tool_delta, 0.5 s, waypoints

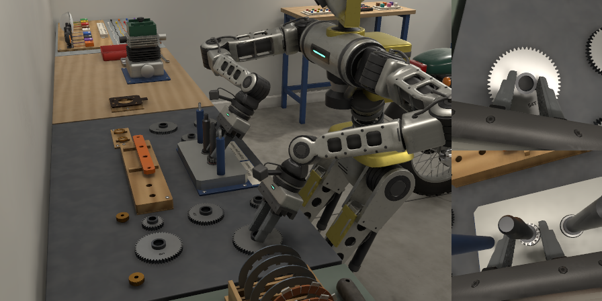R -41 580 1248, -55 82 -17, -29 1 96, 36. L 61 622 920, -48 87 -14, -28 0 96, 31. Base. Camera 648, -1 42 91, 100 1 0

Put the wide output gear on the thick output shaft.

R542500479500499500500 L520519464500500500469
